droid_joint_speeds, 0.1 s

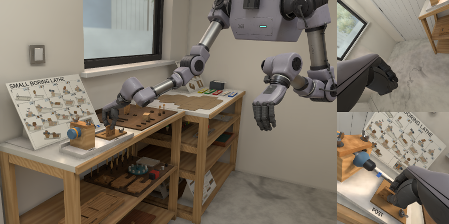R joints 32 -5 39 -46 -60 85, 611 -306 73, 2 -3 -100, 46 -89 3, 3, tips 15 37 124, 21 56 125, 5 55 125, -12 43 56, -28 40 51. L joints -20 10 135 0 -80 0, 345 322 213, -3 16 -99, -100 5 4, 0, tips 14 -41 123, 21 -51 125, 5 -50 125, -11 -51 122, -29 -52 109. Torso joints 787. Base. Camera 1154 927 493, -55 -79 -25, -83 56 4

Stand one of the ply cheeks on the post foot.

[0.00, 0.00, 0.00, 0.00, 0.00, 0.00, 0.95, -0.001, -0.018, 0.003, 0.000, 0.000, 0.000, 0.000, 0.014, 0.004, 0.000, 0.000, 0.000, 0.000, 0.000, 0.000, 0.00, 0.00, 0.00, 0.00, 0.00, 0.00, 1.00, 0.000, 0.000, 0.000, 0.000, 0.000, 0.000, 0.000, 0.000, 0.000, 0.000, 0.000, 0.000, 0.000, 0.000, 0.000, 0.000, 0.000, 0.000, 0.00]
